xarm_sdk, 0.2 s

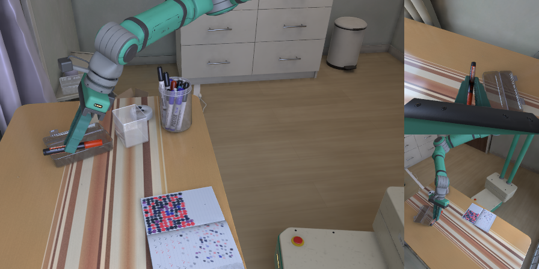R 724 144 101, 47 19 -86, 38 -93 0, 15. Camera 370 856 648, 5 -82 -58, -100 -6 1
arm.set_servo_cartesian([723.7, 144.4, 101.2, 179.9, -30.2, 22.4])
arm.set_gripper_position(102)

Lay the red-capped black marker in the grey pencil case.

arm.set_servo_cartesian([735.9, 96.9, 100.7, 180.0, -29.9, 29.3])
arm.set_gripper_position(80)
